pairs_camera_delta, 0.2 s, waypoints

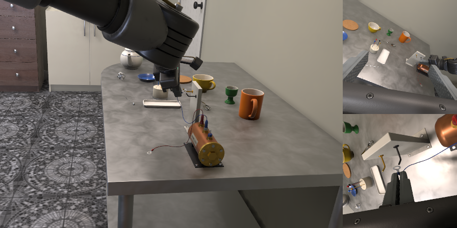R 19 -67 1127, 23 55 80, -2 83 -56, 3. L -337 -416 1204, 87 39 29, 28 9 -96, 110. Camera 1298, 8 -92 -37

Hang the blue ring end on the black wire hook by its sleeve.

R: position x=+4 y=+6 z=+3 grip=-3 | L: position x=+0 y=+0 z=+0 rotation rx=+0.0 ry=-0.1 rz=-0.1
